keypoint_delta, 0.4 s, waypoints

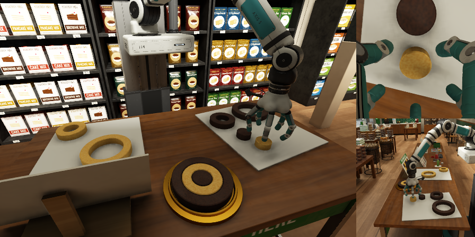R 319 349 536, -1 100 0, 98 1 -22, 97, tips 0 -59 147, 52 -17 147, 33 44 147, -33 45 147, -52 -17 147. Base. Camera 431, -1 48 87, 100 1 0

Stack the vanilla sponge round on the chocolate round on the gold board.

R499526500519500496481499504t500510500i489504500m493491500r507491500l511503500 B500500500
